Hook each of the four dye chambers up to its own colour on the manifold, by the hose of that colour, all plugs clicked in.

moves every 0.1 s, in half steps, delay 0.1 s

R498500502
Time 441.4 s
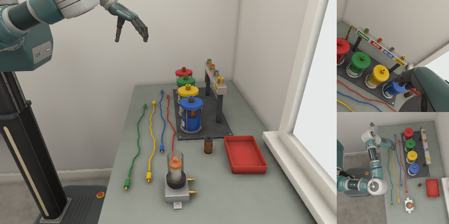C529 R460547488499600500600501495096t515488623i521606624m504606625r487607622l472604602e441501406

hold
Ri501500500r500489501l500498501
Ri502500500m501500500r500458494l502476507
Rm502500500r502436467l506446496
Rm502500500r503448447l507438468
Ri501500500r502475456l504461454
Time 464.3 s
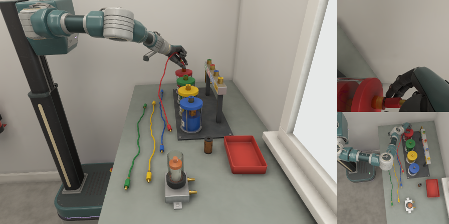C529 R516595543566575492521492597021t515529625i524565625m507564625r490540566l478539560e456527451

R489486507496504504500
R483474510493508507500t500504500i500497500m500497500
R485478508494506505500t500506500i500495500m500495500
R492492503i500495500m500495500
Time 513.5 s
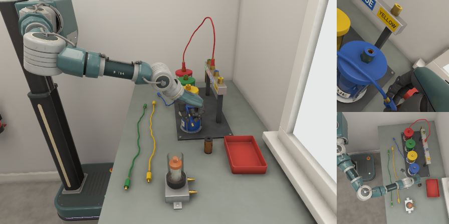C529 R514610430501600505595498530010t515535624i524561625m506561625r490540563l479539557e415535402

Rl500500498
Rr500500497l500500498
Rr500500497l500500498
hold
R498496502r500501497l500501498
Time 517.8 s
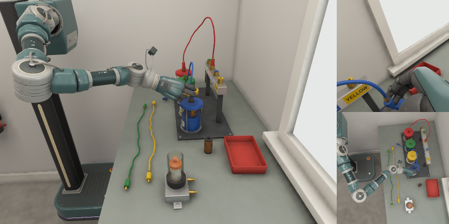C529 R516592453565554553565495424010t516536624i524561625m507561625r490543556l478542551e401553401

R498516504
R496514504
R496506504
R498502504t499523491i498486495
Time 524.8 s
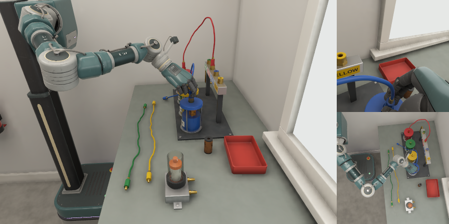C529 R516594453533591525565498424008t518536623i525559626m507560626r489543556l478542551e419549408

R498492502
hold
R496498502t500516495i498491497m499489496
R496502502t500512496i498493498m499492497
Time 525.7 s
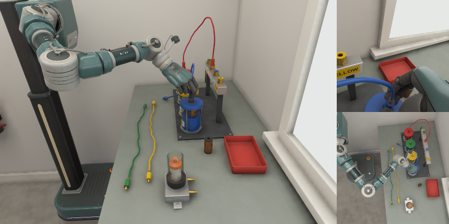C529 R516593453531592525565499424012t518534624i525561626m507561626r489543556l478542551e419548408

Rt499495500i500505500m500506500r500499501l500499501
Rt498495500i499505499m500505499r500499502l500500503
Rm499503499r500498506l500499504
Ri499501500m499500500r500499504l501497504
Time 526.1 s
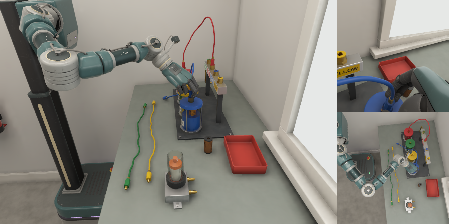C529 R516594453531592525565499424022t517529624i524566625m507566626r490542557l478541553e419548408

R496490502t499497500i500503500m500502500r500499507l501498505
R480456502t499497500m500502500l501500503
R463424508500496498500i500502500l500500503
R441438536496478498500r500500502
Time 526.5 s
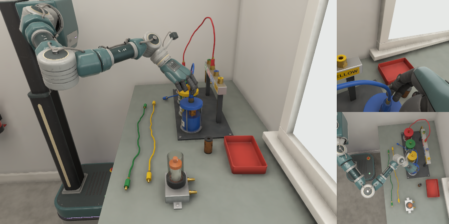C529 R513588453531592525565499424027t516526624i524569625m507568625r490541565l478540558e418547407

R428476569490460499500
R426502590490450499500l501500501e479490486
R431514595490448499500
R439522596490448499500
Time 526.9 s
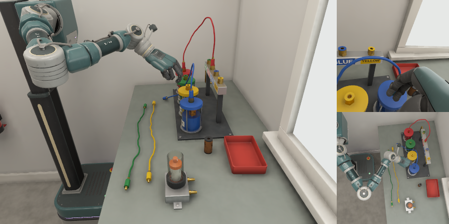C529 R498583468524593528584494447028t515525624i524569625m506569625r490541566l478539559e413543403

R448528602490448499500
R462534604490448499500
R476540607490450499500e541522532
R492546607490450499500
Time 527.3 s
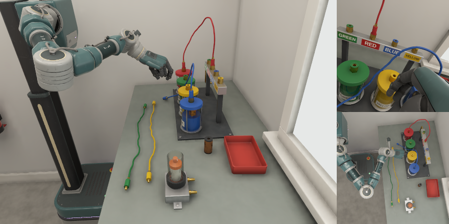C529 R488590490514595528598490484028t515525624i524569625m506569625r490541566l479539560e416547406

R502548606490448499500
R504556602490448499500
R505566596490450497500
R506580584490450497500e541524552
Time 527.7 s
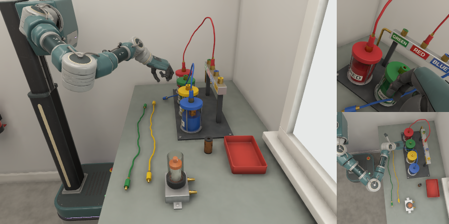C529 R488602512505597523597490523028t515525624i524569625m506569625r490541566l479539560e428554417

R505590572490450499500e537518549
R504598560490450499500e535516549
R503596550492452497500e533512549
R503558530496472496500
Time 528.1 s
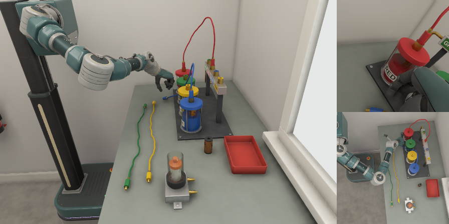C529 R488622527498599516581492559028t515525624i524569625m506569625r490541566l479539560e437558428

R501518508
R498502500500500500500
hold
R500498502
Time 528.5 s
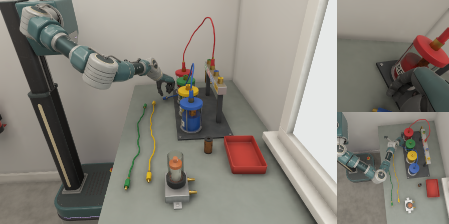C529 R489627529498599515575492565028t515525624i524569625m506569625r490541566l479539560e439559432

R498500500
R494512497498500500500
R491526493
R493532495498498498500
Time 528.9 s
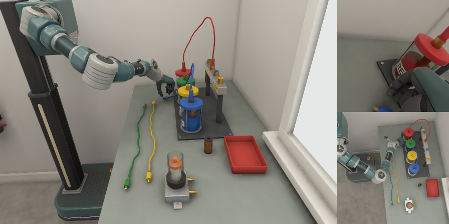C529 R488629529498599514575492565028t515525624i524569625m506569625r490541566l479539560e439560432

R496530498
R498516502
R498506502
hold
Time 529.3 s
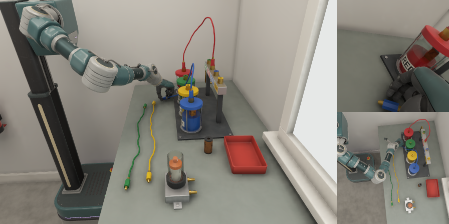C529 R488634528498599514575492566028t515525624i524569625m506569625r490541566l479539560e438562433

Rt500501501i500497500m500497500
R498498502t500503501i500495500m500495500
Rt500504500i500495500m500495500
Rt500505500i500495500m500495500
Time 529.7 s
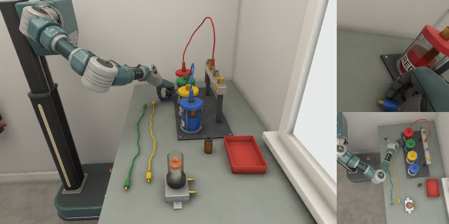C529 R488634528498599514575492566024t515527625i524566625m506565625r490541566l479539560e438563433

Rt500505500i500495500m500495500
Ri500495500m500495500
Rt500505500i500495500m500495500
Rt499500500m500499500
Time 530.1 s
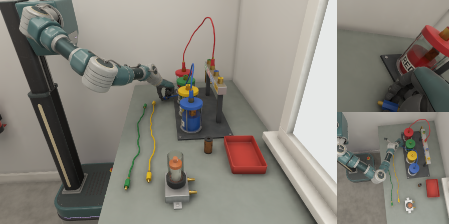C529 R488634528498599514575492566014t515531625i524560626m506560626r490541566l479539560e438563433

Rt500511497i499496499m500496498r500500499l500500499
Rt502520493i498492497m499492496r500500497l500500497
Rt503528489i497489495m499488494l501500497
Rt503526490r500500497
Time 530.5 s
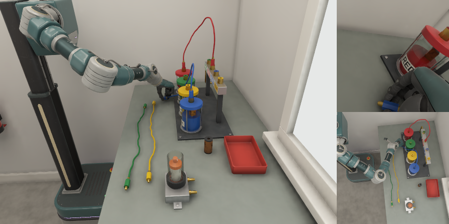C529 R488634528498599514575492566011t515533624i524559626m506559626r490541564l478539558e438562433

Ri498486495m499487494r500500497l501501498
Rl501500498
Rr500500497l500500498
Rm500487494r500500497l500500498
hold
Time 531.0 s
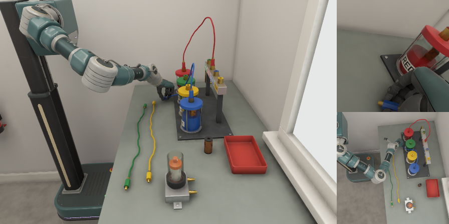C529 R488634528498599514575492566010t515534624i524559626m505559625r490540561l479540555e438562433

R498500500r500501497l500501498
R498502500
hold
Rr500501498l500501499
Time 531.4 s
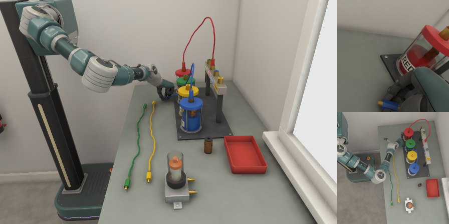C529 R488634528498599514575492566010t515534624i524559626m506559625r490541558l478541552e438562433

hold
hold
R496452498493496493500
R495402494488492483500
R495378488486490479500e509436469
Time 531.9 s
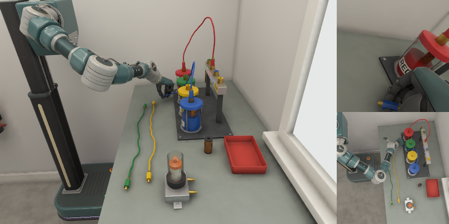C529 R488627527502599511573491568010t515534624i524558626m506559625r490542556l478541551e438561432

R490382479486490479500e505430467
R487386469486488479500
R482390462486488479500
R480394456486490481500
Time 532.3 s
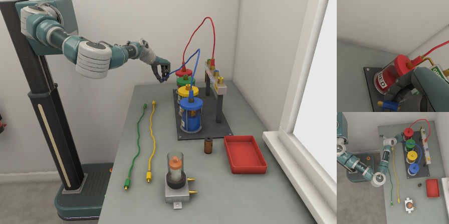C529 R487602521517598501566487574010t515534624i524558626m506559625r490542556l478541551e438547424

R475396452486490481500
R475398452484490481500
R477398450484490479500e462436458
R481398450486490479500
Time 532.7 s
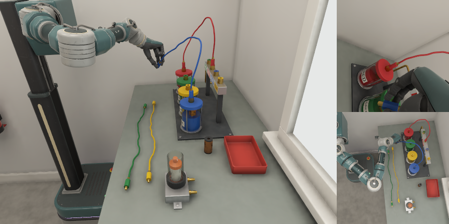C529 R483579509532594493558486580010t515534624i524558626m506559625r490542556l478541551e432535415

R493402448486488481500
R528418453486488481500
R564438458486490481500
R593466469486490481500
